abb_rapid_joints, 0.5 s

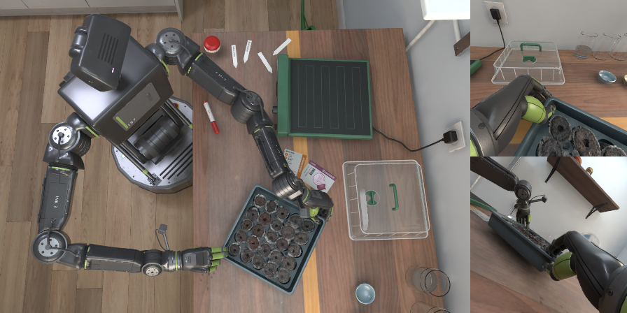R joints 92 54 -108 90 -134 -16 -137, 617 -146 59, 50 55 -67, 46 49 74, 4, tips 14 36 123, 21 59 124, 6 52 124, -10 43 56, -22 42 51. L joints 80 9 -58 42 21 -67 105, 789 154 59, 54 -32 -78, -50 -87 1, 0, tips 17 -39 122, 21 -51 124, 3 -47 122, -13 -48 121, -27 -50 109. Torso joints 200. Camera 602 -76 1228, -14 16 -98, 73 69 0
T_ROB_R: MoveAbsJ [92.0,53.8,-108.3,90.5,-133.6,-16.1,-137.2], vmax, fine, tool0;
T_ROB_R: g_MoveTo 4.1;
T_ROB_R: Set_thumb [14.2,36.4,122.9];
T_ROB_R: Set_index [21.0,58.8,124.4];
T_ROB_R: Set_middle [5.8,52.3,124.4];
T_ROB_R: Set_ring [-10.0,42.6,55.8];
T_ROB_R: Set_little [-22.0,41.9,50.8];
T_ROB_L: MoveAbsJ [79.9,8.6,-57.6,42.2,21.2,-67.2,105.1], vmax, fine, tool0;
T_ROB_L: g_MoveTo 0.0;
T_ROB_L: Set_thumb [17.1,-38.6,121.8];
T_ROB_L: Set_index [21.1,-51.4,123.7];
T_ROB_L: Set_middle [2.7,-46.9,122.1];
T_ROB_L: Set_ring [-12.9,-47.8,121.5];
T_ROB_L: Set_little [-27.3,-50.4,109.4];
Set_torso [199.8];

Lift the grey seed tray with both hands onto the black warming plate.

T_ROB_R: MoveAbsJ [99.9,53.9,-113.0,91.4,-135.0,-15.8,-129.3], vmax, fine, tool0;
T_ROB_R: g_MoveTo 0.0;
T_ROB_R: Set_thumb [19.1,70.5,105.9];
T_ROB_R: Set_index [19.9,38.7,116.4];
T_ROB_R: Set_middle [5.0,35.0,114.1];
T_ROB_R: Set_ring [-10.1,43.0,55.7];
T_ROB_R: Set_little [-21.5,41.6,50.9];
T_ROB_L: MoveAbsJ [84.2,7.0,-56.0,38.9,23.2,-69.9,100.0], vmax, fine, tool0;
T_ROB_L: Set_thumb [16.9,-65.1,108.7];
T_ROB_L: Set_index [19.2,-33.3,113.9];
T_ROB_L: Set_middle [4.7,-40.1,117.8];
T_ROB_L: Set_little [-27.3,-50.3,109.4];
